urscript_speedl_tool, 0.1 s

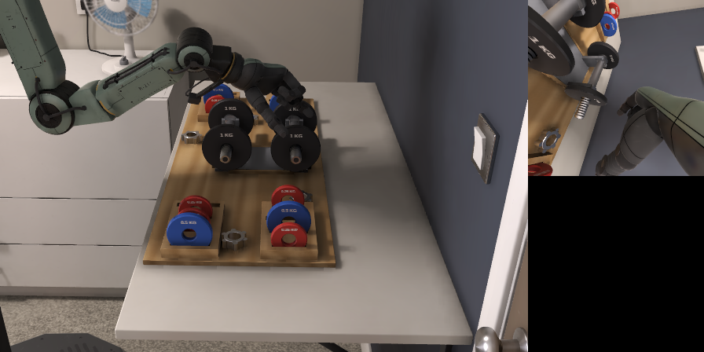R 69 550 1255, 67 63 -40, 51 1 86, 68, tips 19 -3 149, 20 115 150, 8 52 90, -14 48 80. Base. Camera 738, 0 48 88, 100 -1 0

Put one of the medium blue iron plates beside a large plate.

speedl(in_tool([-0.030, -0.081, 0.047, 0.57, -0.05, 0.40]), a=5)
rq_move(105)
set_thumb([0.000, 0.000, 0.000])
set_index([0.000, 0.000, 0.000])
set_middle([0.000, 0.000, 0.000])
set_ring([0.000, 0.000, 0.000])
set_base([0.000, 0.000, 0.00])
